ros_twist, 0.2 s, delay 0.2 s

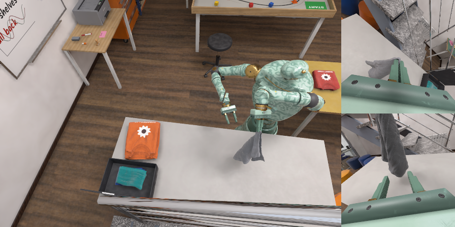R 457 -131 269, 54 80 -27, 83 -56 1, 50. L 580 87 585, 59 45 -67, 77 -56 30, 3. Base. Camera 1298 197 1766, -33 -42 -85, -68 72 -9

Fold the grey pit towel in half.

right_twist: {linear: {x: 0.001, y: 0.004, z: -0.001}, angular: {x: 0.00, y: 0.00, z: 0.00}}
right_gripper: {position: 0.050}
left_twist: {linear: {x: 0.000, y: 0.000, z: 0.000}, angular: {x: 0.00, y: 0.00, z: 0.00}}
left_gripper: {position: 0.000}
cmd_vel: {linear: {x: 0.010, y: -0.079}, angular: {z: 0.08}}
